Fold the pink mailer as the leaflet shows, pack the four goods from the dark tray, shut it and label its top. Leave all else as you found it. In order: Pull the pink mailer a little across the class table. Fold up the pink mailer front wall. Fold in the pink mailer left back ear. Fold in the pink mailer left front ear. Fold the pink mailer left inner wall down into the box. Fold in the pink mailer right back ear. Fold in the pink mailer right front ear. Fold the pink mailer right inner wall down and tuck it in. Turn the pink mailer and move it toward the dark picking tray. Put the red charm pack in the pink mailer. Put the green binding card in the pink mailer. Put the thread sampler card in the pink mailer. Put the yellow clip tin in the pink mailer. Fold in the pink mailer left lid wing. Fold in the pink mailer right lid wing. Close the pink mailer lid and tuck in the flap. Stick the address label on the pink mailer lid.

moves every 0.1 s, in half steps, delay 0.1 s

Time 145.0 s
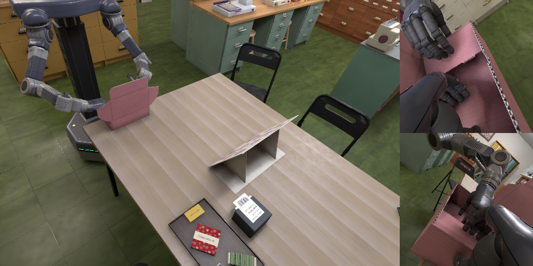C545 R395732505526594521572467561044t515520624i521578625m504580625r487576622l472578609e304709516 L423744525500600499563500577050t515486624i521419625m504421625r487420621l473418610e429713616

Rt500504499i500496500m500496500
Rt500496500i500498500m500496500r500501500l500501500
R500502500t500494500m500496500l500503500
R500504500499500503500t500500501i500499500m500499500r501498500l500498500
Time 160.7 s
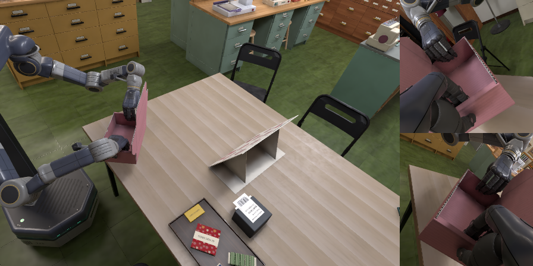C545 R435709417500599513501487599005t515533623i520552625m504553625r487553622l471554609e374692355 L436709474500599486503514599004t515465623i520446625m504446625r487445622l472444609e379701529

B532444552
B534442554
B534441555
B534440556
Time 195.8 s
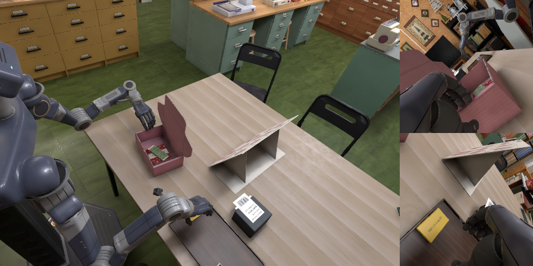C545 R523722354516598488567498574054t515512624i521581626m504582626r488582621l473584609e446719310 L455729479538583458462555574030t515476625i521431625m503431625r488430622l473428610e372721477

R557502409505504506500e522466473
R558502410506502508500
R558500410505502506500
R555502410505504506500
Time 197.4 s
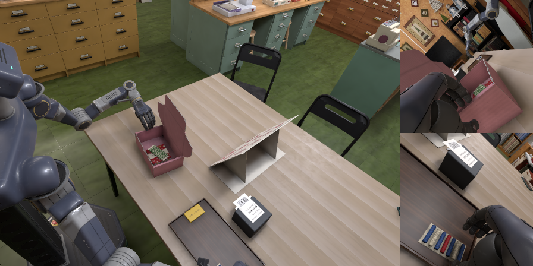C545 R553733307500600500572500570054t515512624i521581626m504582626r488582621l473584609e464695302 L455729479538583458462555574030t515476625i521431625m503431625r488430622l473428610e372721477

hold
R497498504
hold
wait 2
R502510504
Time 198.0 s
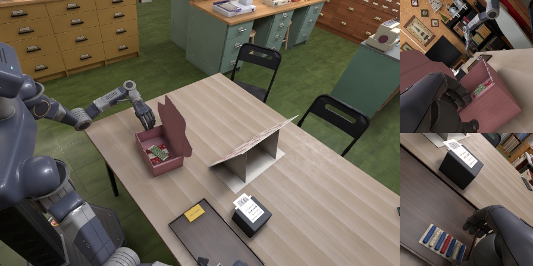C545 R553733307500600500572500570054t515512624i521581626m504582626r488582621l473584609e463696302 L455729479538583458462555574030t515476625i521431625m503431625r488430622l473428610e372721477

R503522505
R503528505
R499528503
R498528501
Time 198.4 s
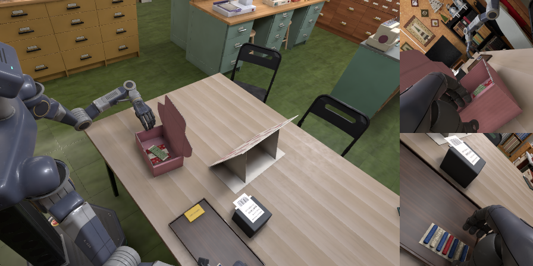C545 R554737308499600500572500570054t515512624i521581626m504582626r488582621l473584609e464697303 L455729479538583458462555574030t515476625i521431625m503431625r488430622l473428610e372721477

R497524499e497502499 Li500502500
R498518501
R497512499
R498506501
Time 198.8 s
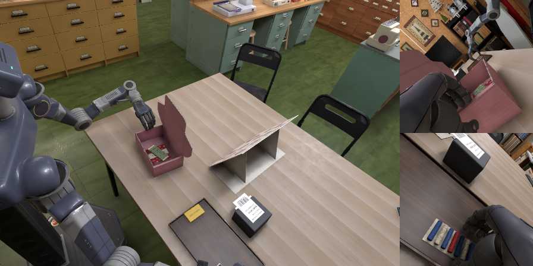C545 R554743308499600500572501570054t515512624i521581626m504582626r488582621l473584609e463698304 L455729479537583458462555574030t515476625i521431625m503431625r488430622l473428610e372721477

hold
hold
Rt500504500i500496500m500495500r500496500l500496500
Rt500512500i500488500m500488500r500488500l500488500 Li500503500
Rt500512500i500488500m500488500r500488500l500488500
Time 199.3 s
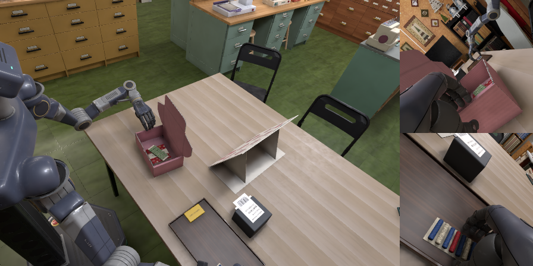C545 R554744308500600500572500570053t515513624i521581626m504581626r488581622l473583609e463698304 L455729479537583458462555574030t515476625i521431625m503431625r488430622l473428610e372721477

Rt500511500i500487500m500487500r500488500l500489500
Rt500504499i500498499m500499499r500499500l500496500
Rt500513497i500496498m500500498r500499500
Rt501521496i500495498m500500498r500498499
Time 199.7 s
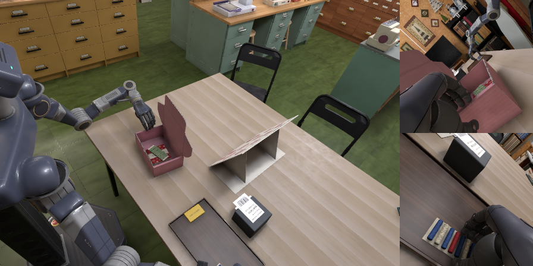C545 R554744308500600500572500570041t515515625i521571626m504571627r487571622l473570609e463698304 L455729479538583458462555574030t515476625i521431626m503431625r488430622l473428610e372721477

Rt501520496i500492498m500497499r500498499
Rt500519496i499490498m500494499l500499500
Ri499489498
Li501503499
Ri500489498
hold
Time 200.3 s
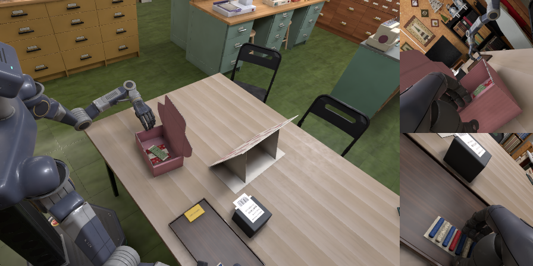C545 R554744308500600500572500570040t516518624i521573626m504573626r487573622l473569609e463698304 L455729479538583458462555574030t515476625i522431625m503431625r488430622l473428610e372721477

R496496502
R496486502
R498472501t498518496 Li500502500
R497444504
R490424512 Li499502500
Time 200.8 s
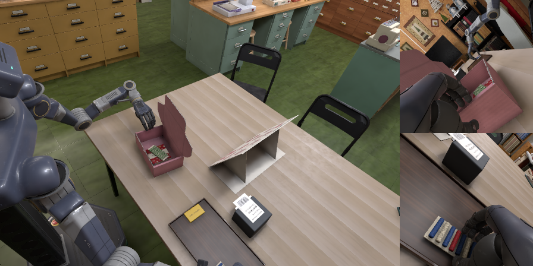C545 R554740308499600500572500570040t515518624i521573626m504573626r487573622l473569609e463697303 L455729479537583458462555574030t515476625i522431625m503431625r488430622l473428610e372721477

R473432536
R457456562500502500500
R447476578500504500500e465548502 Li500503500
R445486586501506502500e465546506
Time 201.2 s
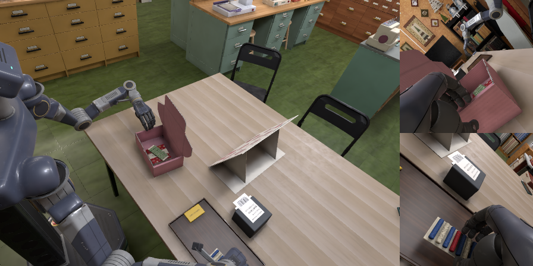C545 R547727318500600499573500569040t514518624i521573625m504573626r487573622l473569609e460700302 L455729479537583458462555574030t515476625i521430625m503430625r488430622l473428610e372721477

R444490589501506502500e470544513
R442490590e475540517
R443490587500504500500e479534520
R443490587500504500500e482530522
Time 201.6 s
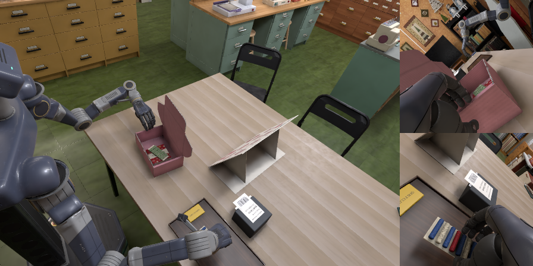C545 R535725337500600499575500566040t514518624i521573625m504573626r487573622l473569609e453710304 L455729479537583458462555574030t515476625i521431625m503430625r488430622l473428610e372721477

R443490587501504502500e488526524
R443488587501504502500e492522524 Li501503500
R443490587501504502500e496518524
R443490587500504500500e500516527
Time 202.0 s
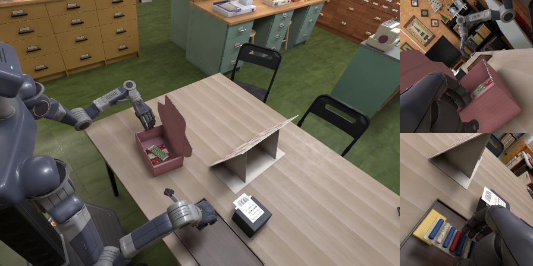C545 R522723357500600500578500563040t514518624i521573625m504573626r487573622l473569609e449717309 L455729479537583458462555574030t515476625i521430626m503430625r488430622l473428610e372721477

R443490587500504500500e505512529
R443488587500504500500e511508530
R445490586501504502500e516504532
R445490586501504502500e522502534
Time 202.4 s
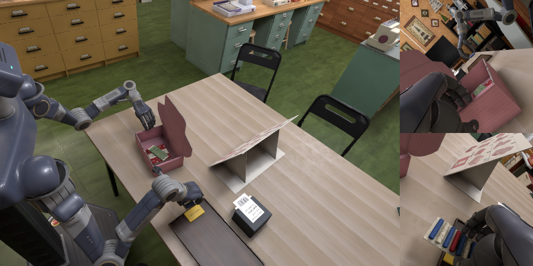C545 R510721376500600499580500560040t514518624i521573625m504573626r487573622l473569609e450719316 L455729479538583458462555574030t515476625i521430626m503430625r488430622l473428610e372721477

R445492586500506500500e524498539 Li500504499
R444494589500506500500e527496545
R444496589502506499500e530494550
R446498588502508499500e530492556
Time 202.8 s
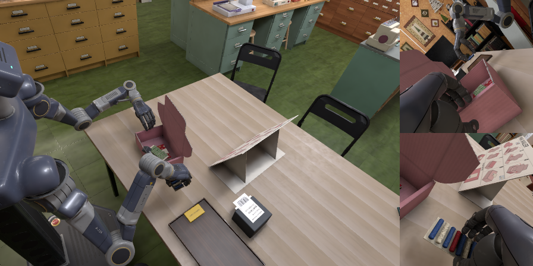C545 R498719396500600500582500557040t514518624i521573625m504573626r487573622l473569609e455719324 L455729479538583458462555574030t515476625i521431625m503430625r488430622l473428610e372721477

R448500589500508500500e531486563
R448500589500506500500e530482570 Li499503500
R449498590501506502500e526480574
R454498592e522478579
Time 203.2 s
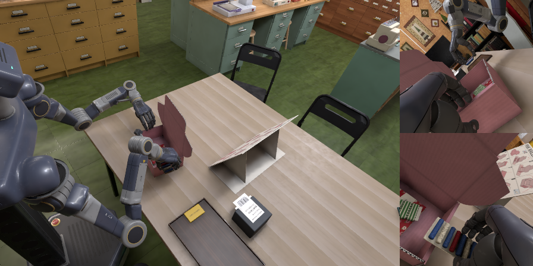C545 R486719416500600500585500552040t514518624i521573625m504573626r487573622l473569609e462716338 L455729479538583458462555574030t515476625i521430625m503430625r488430622l473428610e372721477

R459500592502502499500e516476581
R462502593e509476580 Li500504499
R464508589500502500500e500478576
R469520581e494484564
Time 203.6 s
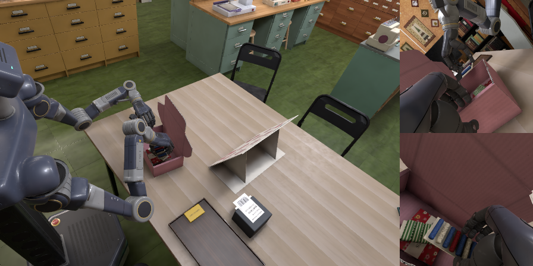C545 R477720437500600500586500550040t514518624i521573625m504573626r487573622l473569609e466711356 L455729479537583458462555574030t515476625i520431625m503430625r488430622l473428610e372721477

R484546553
R499568525 Li501504500
R504562507 Lm501500501
R502540499
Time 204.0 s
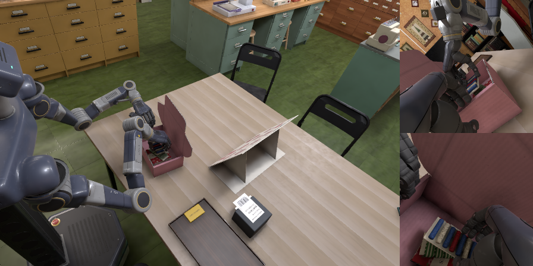C545 R474731447500600499587501550040t514518624i521573625m504573626r487573622l473569609e463712364 L454729479538583458462555574030t515476625i521430625m503430625r488430622l473428610e372721476

R498526496
R501520497t501518496i500490498r501497499
R501512497
R499508498 Lm500501499
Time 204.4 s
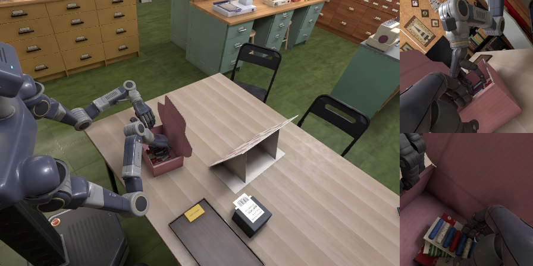C545 R475737447500600500587500550040t514518624i521573625m504573626r487573622l473569609e461715362 L455729479538583458462555574031t515476625i521430626m504430626r488430622l473428610e372721477

hold
Lm499501499
Li500504499
hold
Lm500500501
Li500504499
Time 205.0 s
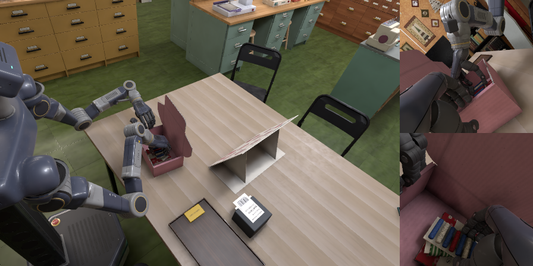C545 R475738447500600500587500550040t515518624i521573626m504573626r488573621l473569609e460715361 L455729479538583458462555574030t515476625i521431625m503431625r488430622l473428610e372721477

R501500497
Lm501499500
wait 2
Rt500509499i500495499m500497499r500499500
Rt499500500i500499500m500499500r500499500
Rt500499500i500502500m500502500r500502500l500502500 Li499504500
Rt500498500i500503500m500503500r500503500l500503500
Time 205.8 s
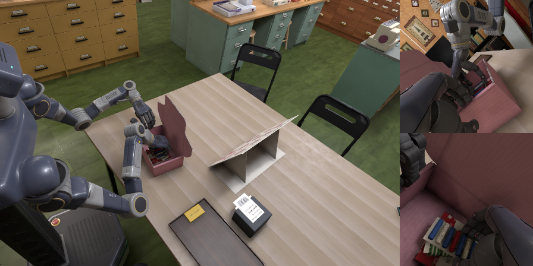C545 R475738447500600500587500550042t515516624i521573626m504573626r488573622l473569609e460716361 L455729479538583458462555574030t515476625i521431625m504430625r488430622l473428610e372721476

Rt500497500i500504500m500505500r500505500l500505500
Rt500494500i500507500m500507500r500507500l500510500 Li500504500m499500501
Rt500497500l500509500
Rl500508500 Lm500501500
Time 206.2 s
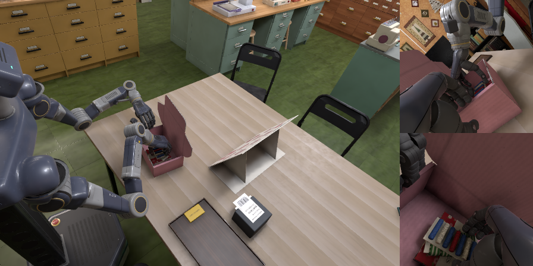C545 R475738447500600500587500550053t515512624i521579626m504580626r488580622l473577609e460716361 L454729479538583458462555574030t515476625i520431626m504430626r488430622l473428610e372721476

Ri500501500m500501500l500505500
Li501504499
R499492498
R499478498
R496468497
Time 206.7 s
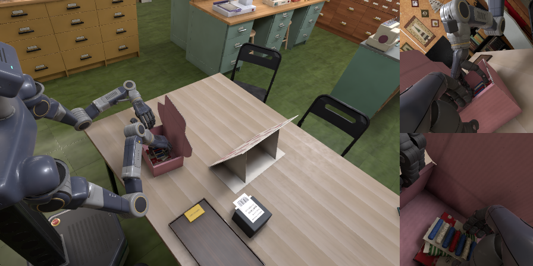C545 R475737447500600500587500550055t515512624i521582626m504582626r488582622l473584609e460715361 L455729479538583458462555574030t515476625i521431625m504431625r488430622l473428610e372721476

R493466495e513484507
R493456486e515482504
R498438470e518480500
R510440448e519490479
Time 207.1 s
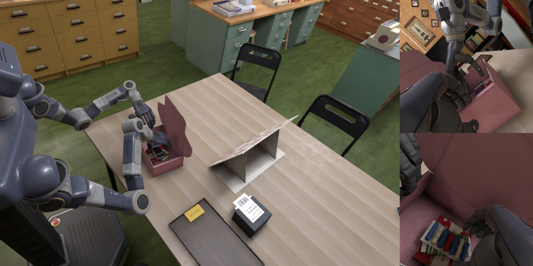C545 R474729446500600500587500550055t515512624i521582626m504582626r488582622l473584609e463712363 L455729479538583458462555574030t515476625i521431625m504431625r488430622l473428610e372721476

R526466422500496500500e511508445
R537486405500494500500e498522420
R540494402500494500500e489524416
R543496402498496501500e484522419 Lm499500500
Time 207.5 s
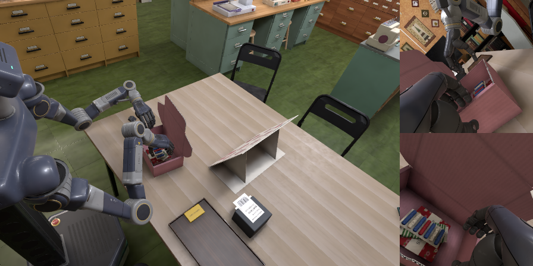C545 R479721430500600500585500552055t515512624i521582626m504582626r488582622l473584609e465713352 L455729479538583458462555574030t515476625i521431625m504431625r488430622l473428610e372721477

R546498403498496501500e478520421
R549500406500494500500t500492500i500508500m500508500r500508500l500507499e473518424
R553502409500494500500t500484500i500516500m500516500r500517500l500513497e470514432
R555502410498494501500t501483500i500518499m500518499r500516500l500514495e470510441
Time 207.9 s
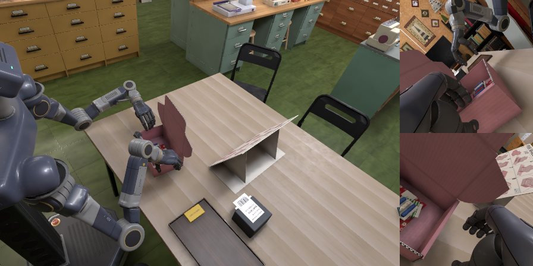C545 R489720409500600501583500555057t515511624i521583626m504583626r488583622l473586609e460718334 L455729479538583458462555574030t515476625i521431625m503431625r488430622l473428610e372721477

R556504411498494501500t500487500i500512500r500511500l500510496e471506447
R561506416500496500500t500494500r500506500e475504454 Li499503500m501500500
R567508419499496498500r500503500e483498462
R562510431499496498500e491494469
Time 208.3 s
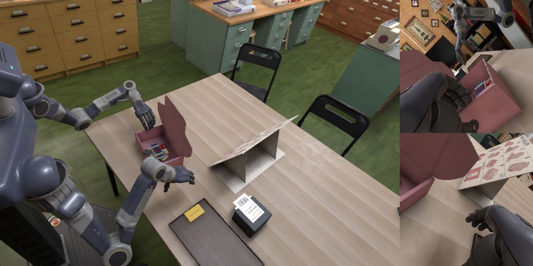C545 R502721389499600500581500559094t515492624i521602625m504601625r487600622l472601604e453720322 L455729479538583458462555574030t515476625i521431625m503431625r488430622l473428610e372721476

R549510446500496500500
R541510457
R538510461500498500500 Li501503499
R532524466499496498500
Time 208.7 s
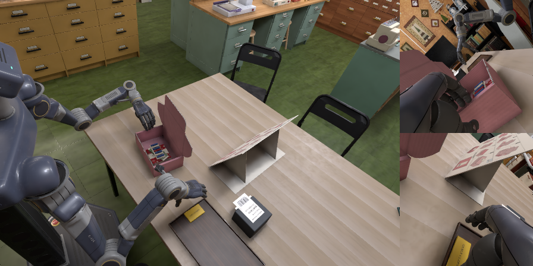C545 R514724376499600500579500561094t515492624i521601626m504601625r487602622l473601604e451719316 L455729479538583458462555574030t515476625i520431626m504431625r488430622l473428610e372721477

R524548477499496498500
R512548487
R502524495
hold
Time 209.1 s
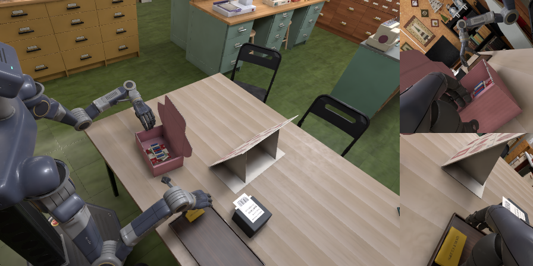C545 R520732371500600500577500563094t515492624i521601626m504601625r487602622l473601604e448721315 L455729479538583458462555574030t515476625i521431625m504431625r488430622l473428610e372721477

hold
Lm499500500
Li500503500
hold
R498498501
hold
Li500504500
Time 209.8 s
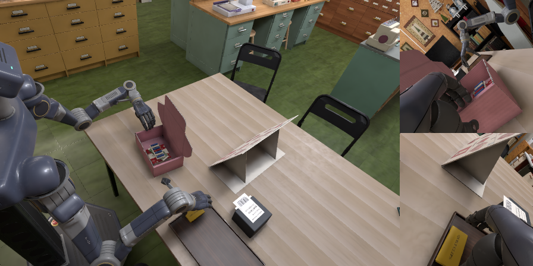C545 R520733371500600500578500563094t515492624i521601626m504601625r487602622l473601604e447722316 L455729479538583458462555574030t515476625i521430625m503431625r488430622l473428610e372721477

Lm501500500
hold
R498502501500498500500
R499520503
R501540502500496500500
R500544500
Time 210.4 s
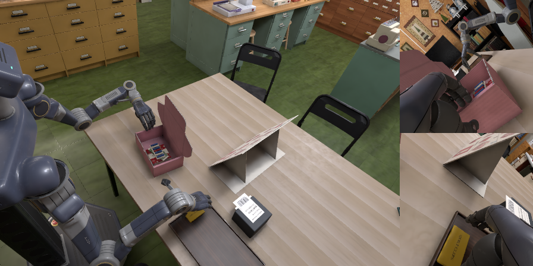C545 R520736371500600500577500564094t515492624i521601626m504601625r487602622l473601604e446722316 L455729479538583458462555574030t515476625i521431626m504431625r488430622l473428610e372721477

R500534500
R498524501
R498518501
hold
